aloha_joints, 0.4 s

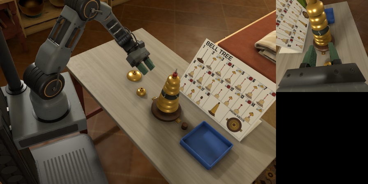R joints -24 35 110 -73 71 -37, 517 19 922, 34 -84 -43, -93 -38 0, 36. Torso joints 458. Base. Camera 54 -736 1734, 33 58 -74, 91 -41 8
[-0.423, 0.611, 1.923, -1.280, 1.234, -0.649, 0.38, 0.458, 0.000, 0.000, 0.000]

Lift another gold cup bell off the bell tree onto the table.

[-0.279, 0.441, 1.927, -1.350, 1.157, -0.855, 0.38, 0.458, 0.000, 0.000, 0.000]
